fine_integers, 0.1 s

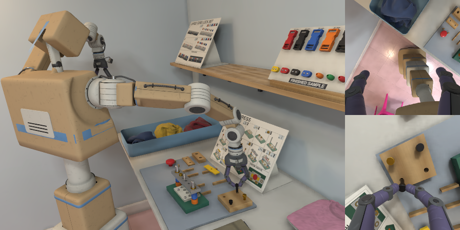R 340 -597 837, 0 0 -100, -44 90 0, 10, tips 0 -14 146, 0 13 146. L 377 159 1237, 0 0 -100, 0 -100 0, 126, tips 0 75 146, 0 -74 147. Base. Camera -624 -977 1497, 78 55 -30, 54 -83 -10
33992,-59737,83742,-7031,30579,-44,1044,0,-1420,14590,0,1284,14631,37726,15879,123680,-31400,-1,38,12610,0,7455,14602,0,-7401,14657,0,0,0

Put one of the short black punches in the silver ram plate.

33247,-57844,86630,-7832,30391,-20,0,0,-424,14124,0,-293,13893,37726,15893,123675,-31398,-1,29,12610,0,7455,14602,0,-7401,14657,-3,-6,0
